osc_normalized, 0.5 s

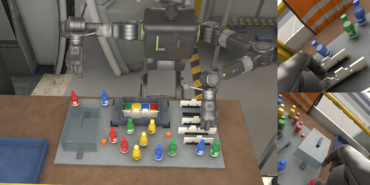R 400 -428 214, 6 0 -100, 100 0 6, 20, tips 15 23 125, 15 71 125, 6 44 75, -10 40 66, -22 39 60. L 578 137 69, 5 0 -100, -100 -1 -5, 0, tips 15 -40 125, 20 -55 125, 4 -54 125, -10 -40 66, -22 -39 59. Base. Camera 1336 -132 1087, -69 -2 -73, -3 100 0

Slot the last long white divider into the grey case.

[0.000, 0.000, 0.000, 0.000, 0.000, 0.000, 0.59, 0.000, 0.000, 0.000, 0.000, 0.000, 0.000, 0.000, 0.000, 0.000, 0.000, 0.000, 0.000, 0.000, 0.000, 0.000, -0.056, -0.116, 0.418, -0.026, 0.000, -0.014, 1.00, -0.005, 0.013, -0.005, 0.009, -0.006, -0.001, -0.001, 0.002, -0.001, 0.000, 0.000, 0.000, 0.000, 0.000, 0.000, 0.000, 0.000, 0.000]
